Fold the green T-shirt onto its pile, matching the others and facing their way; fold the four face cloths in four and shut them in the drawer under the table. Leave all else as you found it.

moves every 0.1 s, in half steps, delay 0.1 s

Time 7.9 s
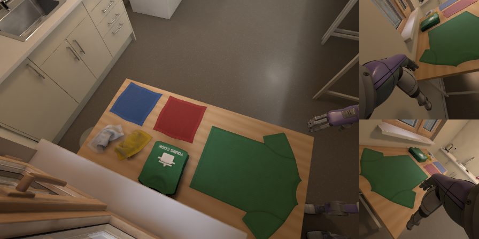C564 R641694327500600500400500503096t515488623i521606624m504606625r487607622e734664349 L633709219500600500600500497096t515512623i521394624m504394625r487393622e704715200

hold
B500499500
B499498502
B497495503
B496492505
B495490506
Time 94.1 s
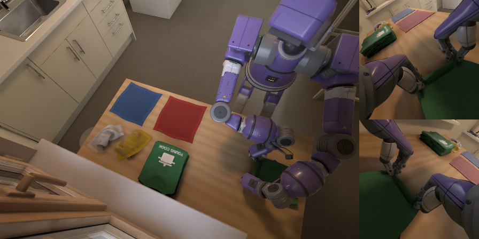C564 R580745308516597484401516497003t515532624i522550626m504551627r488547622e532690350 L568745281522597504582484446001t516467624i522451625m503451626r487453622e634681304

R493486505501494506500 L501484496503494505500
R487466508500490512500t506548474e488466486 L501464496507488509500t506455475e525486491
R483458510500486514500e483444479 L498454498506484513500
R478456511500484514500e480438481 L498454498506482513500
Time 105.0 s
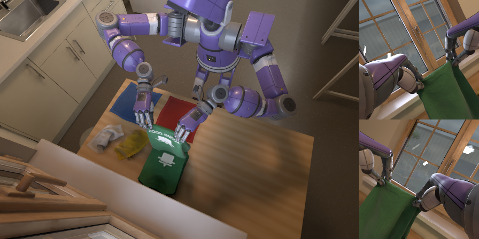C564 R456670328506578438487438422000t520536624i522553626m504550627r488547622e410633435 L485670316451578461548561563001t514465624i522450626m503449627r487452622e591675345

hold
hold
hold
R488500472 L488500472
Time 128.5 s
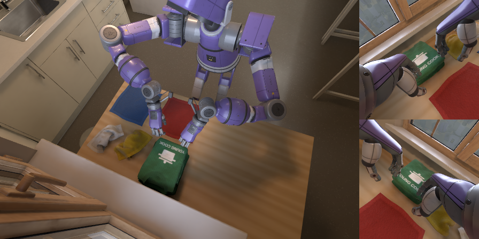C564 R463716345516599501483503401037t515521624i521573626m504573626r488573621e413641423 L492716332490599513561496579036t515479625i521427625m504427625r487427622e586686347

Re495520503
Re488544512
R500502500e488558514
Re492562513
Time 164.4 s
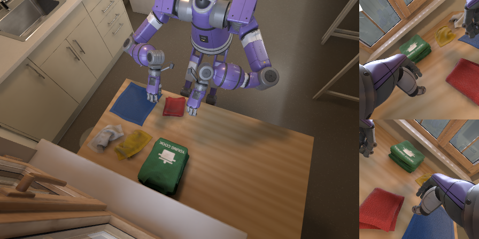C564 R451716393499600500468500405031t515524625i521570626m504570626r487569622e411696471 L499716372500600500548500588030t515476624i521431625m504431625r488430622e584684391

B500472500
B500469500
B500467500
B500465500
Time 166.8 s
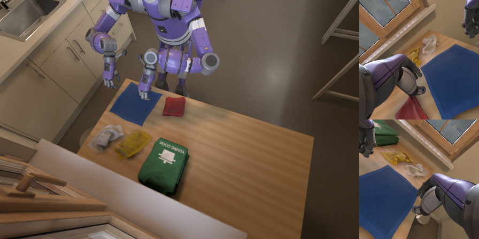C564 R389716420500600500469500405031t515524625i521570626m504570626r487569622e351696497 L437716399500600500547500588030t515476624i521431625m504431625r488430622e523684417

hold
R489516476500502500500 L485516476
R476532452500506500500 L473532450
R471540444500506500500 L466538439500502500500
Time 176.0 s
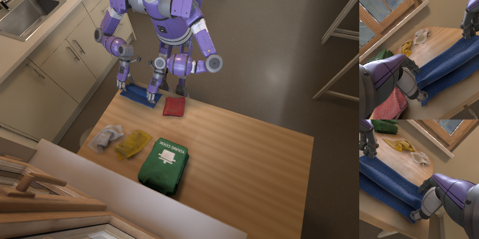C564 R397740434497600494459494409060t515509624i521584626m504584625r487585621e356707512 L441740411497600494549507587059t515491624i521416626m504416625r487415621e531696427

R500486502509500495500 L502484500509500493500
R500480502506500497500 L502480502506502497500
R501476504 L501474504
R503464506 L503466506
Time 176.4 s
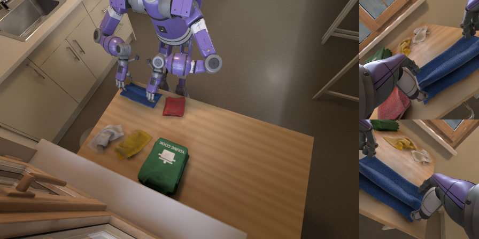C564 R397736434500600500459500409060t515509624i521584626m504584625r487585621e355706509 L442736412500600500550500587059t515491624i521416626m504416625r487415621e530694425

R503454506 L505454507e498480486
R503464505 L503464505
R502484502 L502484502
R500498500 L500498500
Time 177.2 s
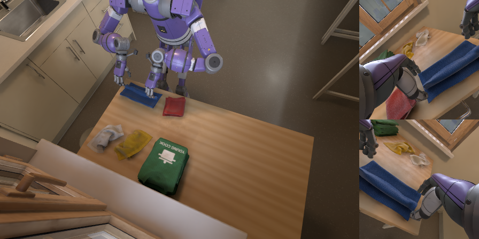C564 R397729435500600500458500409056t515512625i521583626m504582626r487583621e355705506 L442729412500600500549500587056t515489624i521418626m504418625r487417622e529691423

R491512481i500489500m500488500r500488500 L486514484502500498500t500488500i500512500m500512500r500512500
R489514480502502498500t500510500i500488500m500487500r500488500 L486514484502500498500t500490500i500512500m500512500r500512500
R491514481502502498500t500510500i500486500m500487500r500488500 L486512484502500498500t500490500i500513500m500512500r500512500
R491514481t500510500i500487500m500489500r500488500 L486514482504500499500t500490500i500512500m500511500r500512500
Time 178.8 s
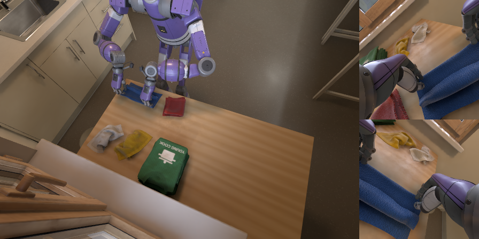C564 R391741423503600506457507410009t515535624i521559625m504558625r487559622e357706503 L434741402503600506548493587008t515465625i521441626m504442625r487441622e520695422

R500512500i500499500 L500512500
R500510500 L500510500
R500510500 L500510500
R500510500 L500508500
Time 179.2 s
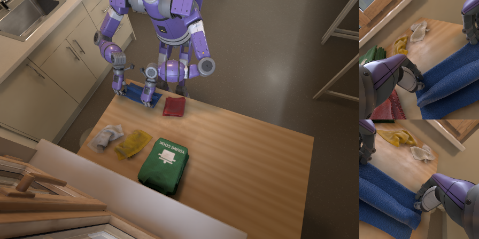C564 R391743423503600506457507410008t515535625i521558625m504558625r487559622e357706503 L434743402503600506548493587008t515465625i521441626m504442625r487441622e520696423

R500510500 L500508500e500496498
R500510500 L500510500
L500508500m500499500
hold
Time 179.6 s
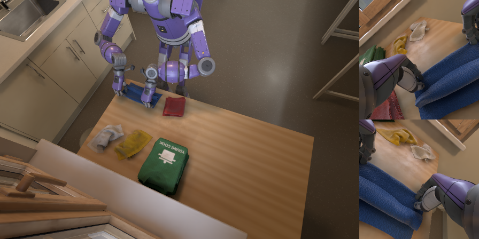C564 R391744423503600506457507410007t515535625i521558625m504558625r487558622e357707504 L434744402503600506548493587007t515465625i521442625m504443625r487442622e520696423

Ri500501500 Lm499498501
hold
Rt501499500i500502500m500502501r500501500 Li500499500m499497501r500499500
R501504504t501493499i500508500m500508501r500507500 L502504502t500507500i500492500m500490501r500493500
R503504506t501485499i500516500m500516501r501510500 L503504505t500514499i500485499m500482500r500490500
R503504506t500478499i500523500m499523500r500516500 L505504505t500522499i500478499m500475500r500486500
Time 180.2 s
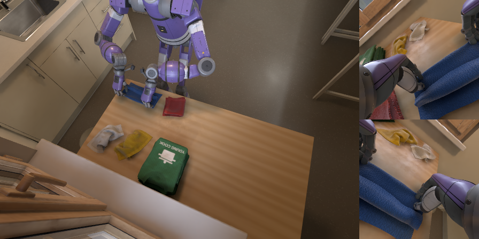C564 R392744424503600506457507410019t516529624i521564625m504564625r487565622e357707504 L434744402503600506548493587019t515470624i521436625m504436624r487436622e521696423

R501504506t500474499i500527499m499528499r500518500 L505504505t500526498i500473498m500472499r500485500
R501504506t500478499i500529497m500530497r500517500 L503502505t501526498i500472498m501470498r501484500
R501504506t500489500i500525496m500526497r500514500 L503504505t500513500i500476497m501474497r501481499
R503504506t499498501i500517497m500517498 L503504505t500502501i500484498m500482498r500484499
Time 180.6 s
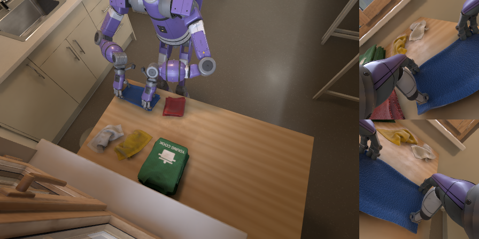C564 R392744425503600506457507410080t516502623i521598622m504597622r487586622e357707505 L435744403503600506548493587082t515500623i521403622m505403622r488414622e521696423

R503504506i500505500m500510499 L505502507t500498501i500495499m500489499
R503502506t500508501i500486504m500494503r500496500 L505502507t500488501i500516503m500507503r500504500
R503502506t501516500i500477504m500487503 L503502506t501476500i500527504m500517504r500508501
R503502506t501526498i500473502m500483503 L503502506t502467496i500531501m500520502r500508501
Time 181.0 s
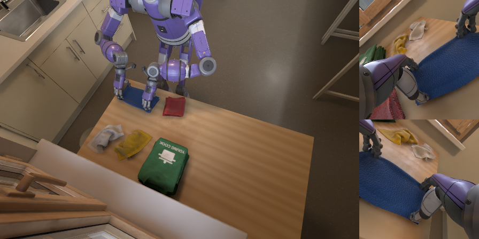C564 R393744426503600505457506410070t515510625i521592625m504598624r487587622e357707506 L435744405503600506548494587065t515487625i521410624m505403624r488411621e522696424

R503504508t501526496i500477500m500486501r500497500 L505504507t501476496i500522500m499516501r500508500
R505504511t501514497m500489500r500493500 L505504509t500489497i500516498m499513500r500511500
R505504509t500503499i500490499m500490500r500488500 L505502509t499501500i500509499m499511500r500514500
R503504508t500497501m500493500r500488500 L505502507t499505502i500505500r500512500
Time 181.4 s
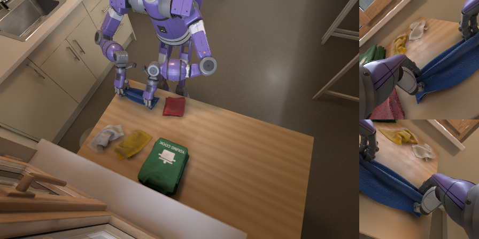C564 R394744427503600506457506410028t516533621i521571625m504581624r487579622e357707507 L436744406503600506548494587022t516465621i521433624m504423624r488424622e523696424

R503504508t499495502i500497500r500492500 L503502506t499506502r500509500
R503502508t499495502m500498501r500495500 L503502506t499505502i500500501m500502501r500506500
R503502508t499496501r500497500 L505502507t500504501
R503502508m500498501r500497500 L505502507t500503501m500502501r500503500
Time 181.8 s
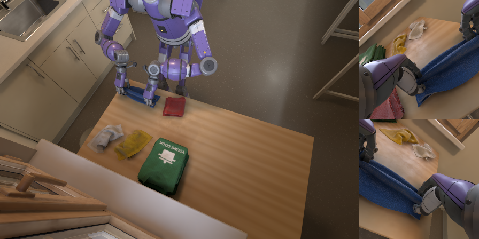C564 R394744429503600506457507410030t515527624i521569625m504577625r487570622e357708507 L437744408503600506548493587026t515471624i521434625m504426625r488433622e524697424

R505502509t500498500 L505502507i500501500
Lr500502500
Rt500498501r500499500
R500492502500500502500 L500492500498498500500m500501500
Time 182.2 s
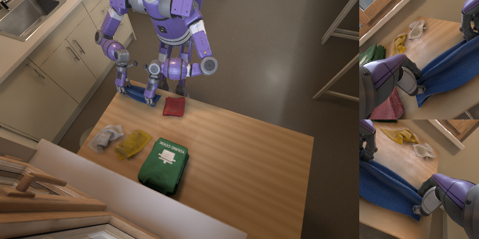C564 R395744430503600506457507410032t515525624i521568625m504575625r487568622e357708508 L437744408503600506548493587027t515473624i521434625m504427625r488436622e524697425

R500478502498500502500e493490495 L502476500496498501500t500501500
R500468502496500501500t500497500i500503501m500497500r500502500e491488493 L500466500495500503500r500501500
R500462502494500503500t500492500i500509501m500502500r500511500 L500462502495500503500
R500464500t500487500i500514500m500509500r500516500 L500464502495500503500t500505500i500493500m500499500r500491500
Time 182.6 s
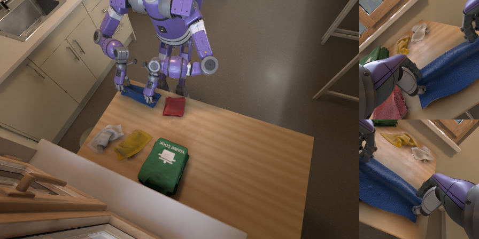C564 R395739430502600503457504410034t515523624i521570625m504574625r487569622e356706507 L438739408502600503548496588027t515474624i521435625m504428625r488436622e524696424

R500464500495500503500t500484500i500517500m500515500r500517500 L500464500494500503500t500510500i500488500m500494500r500488500
R502474500496500501500t500488500r500513500 L500474500t500515500i500484500m500488500r500483500
Rt500493500 Lt500517500i500483500m500485500r500485500
L500498500m500489500r500486500
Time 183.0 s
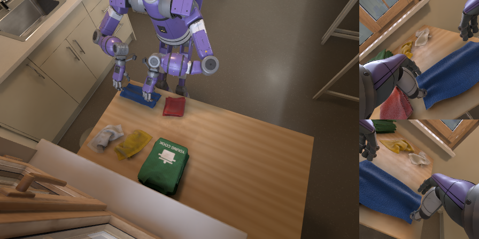C564 R395732430500600500457500410068t515505625i521588626m504589625r487589622e355705506 L438732408500600500547500588057t515489624i521417625m504417625r488418622e525694423

hold
hold
R501500496t500501500m500499500 L500500500500516500500t500496500i500503500m500501500r500501500
R501502492500498500500t500506500i500494500m500493500r500494500 L502500500500530500500t500490500i500508500m500507500r500507500e527476498
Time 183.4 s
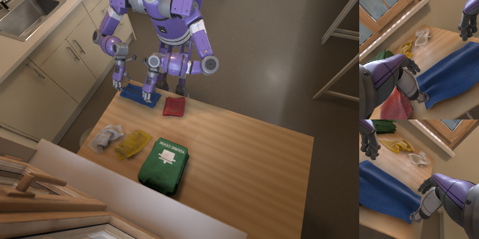C564 R395733430500600500457500410069t515505625i521589626m504589625r487590622e355705505 L437732408500600500551500586067t515495624i521412625m504411625r488411622e526693423

R503502490t500511500i500489500m500488500r500489500 L504500499500534500500t500486500i500513500m500512500r500511500
R503502492500496500500t500511500i500489500m500488500r500489500 L504500499500534500500t500488500i500513500m500512500r500511500
R501502492t500510500i500489500m500488500r500488499 L502500498500534500500t500490500i500511500m500512500r500512500
R501502492500498500500t500510500i500488500m500488500r500488499 L502500500500534500500t500497500i500502500m500501500r500507500
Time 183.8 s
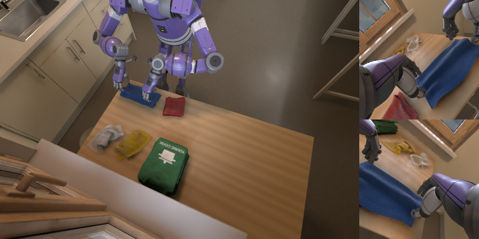C564 R395733428500600500459500409044t515517625i521576626m504574626r487577622e356705504 L438732408500600500572500570038t515480624i521428625m504426626r488424622e532688423

R501502490500496500500t500510500i500487500m500488500r500488500 L504500499502534500500t501482496i500509498m500505498r500506500
R501502490t500510500i500488500m500494500r500488500 L504500499502534502500t500499500i500502500m500504500
R503502492500498500500t500510500i500493500m500494500r500495500 L502500498500534502500t500495499i500504500m500504500
R503502492500496500500t500505499i500495499m500497499r500496500 L502502500500534500500t501482494i500511497m500507498
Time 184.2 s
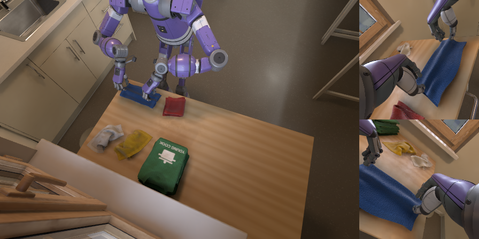C564 R396733426500600500461500408018t515529625i521561626m504563626r487563622e356705503 L439732408500600500587500549026t515472623i521432625m504430625r488430622e536684423

R501502490t502518494i500488496m500492497 L502502500500536500500t500499500i500501500m500501500
R501502492500498500500t500501500i500499500m500499500 L502500498500534500500t499509503i500495502m500499501
R501504494500498500500t501509497i500496498m500498499 L504502499500532500500
R501506496500496500500t499493502i500506501m500502501 L504508499500532500500
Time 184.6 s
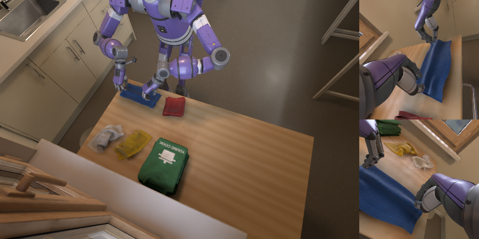C564 R396734424500600500463500407005t516538623i521556624m504559624r487561622e356705502 L439733408500600500596500528024t515471624i521433625m504432625r488430622e537682422

R501506496t499496502i500505501 L502510498500534500500i500499500m500499500e497486492
R501506496500498500500i500505502 L502510500500534500500
R501506496t500498501 L502510498500532500500
R500506498500498500500 L502510498500532500500
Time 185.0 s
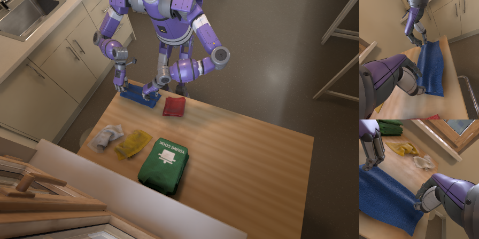C564 R396735423500600500465500406012t515534625i521560626m504560625r487561622e357705502 L440735408500600500600500500029t515475625i521431626m504431625r488430622e536679421

R500506498500498500500 L502510498500534500500
R500506498500498500500 L502510500500534500500
R501506496500498500500 L502510500500532500500
R501506496500498500500 L502510498500532500500
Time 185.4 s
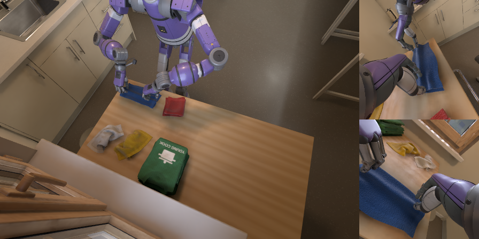C564 R396736423500600500466501406012t515533625i521560626m504560625r487561622e357706502 L440737408500600500597500476029t514475625i521431626m504431625r488430622e533680420

R501506496500496500500 L502510498500532500500
R502506498 L502510498500530500500
R500512500 L502514500500520500500
R500518500 L502520500
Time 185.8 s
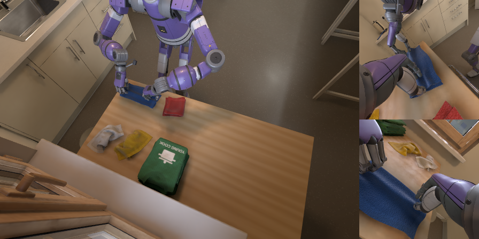C564 R397738422500600501468501405012t515533625i521560626m504560625r487561622e357706503 L441739407499600500590501456029t514475625i521431626m504431625r488430622e530681419

R500522500 L500522500
R500522500 L500522500
R500522500 L500522500
R500520500e499500506 L500520500
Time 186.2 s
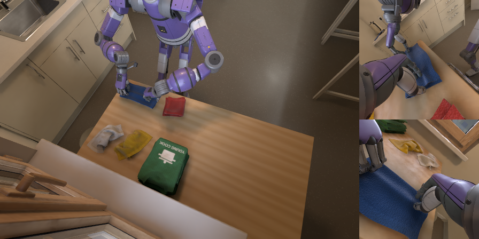C564 R396743422500600500468501405012t515533625i521560626m504560625r487561622e358707504 L441744407499600500590501456029t514475625i521431626m504431625r488430622e529684419

R500514500e498498502 L500512500
hold
R500502500
Rm500501501
Lt501495500i500502500m500502501r500504500
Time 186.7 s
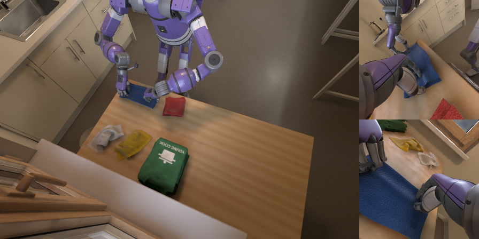C564 R397744422500600500468500405012t515533624i521560626m504560625r487561622e357707504 L441745407499600500590501456029t514475625i521432625m504431625r488430622e529684419

L500508500t501493499i500505500m500504500r500506500
L496508501t500493499m500504500r500506500
R500502500500500500500 L496508501t500494499i500505500m500504500r500506500
L496508501t500496500i500505500m500504501r500506500
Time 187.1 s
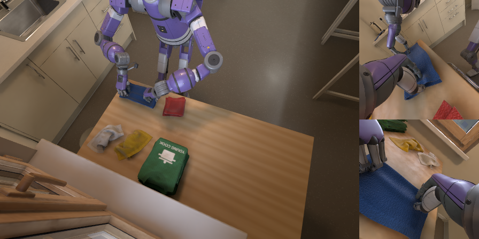C564 R396744422500600500468500405012t515533624i521560626m504560625r487561622e357707504 L440745408499600500590501456017t515468624i521437625m504436625r488437622e528684419

L496508501t500497500i500505500m500503501r500506499
Ri501500499m499501500 L498508502t500497500i500505500m500504500r500506499
L498508502t500496500i500504500m500504500r500506500
L498508502t500496500i500505500m500504501r500505500
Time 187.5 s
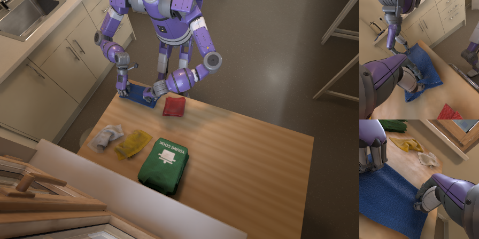C564 R396744422500600500468500405012t515533624i521560625m504560625r487561622e357707505 L438745409499600500590501456008t515466625i521442625m504442624r488444622e527685419

Lt500495500i500505500m500503501r500505500
Rm500501501 Lt500494500i500505500m500504501r500506500
Ri500500501 L502508498t500493499i500506499m500505500r500505500
Ri499500501m501501501 Lt500491499i500502500m500505500r500504500
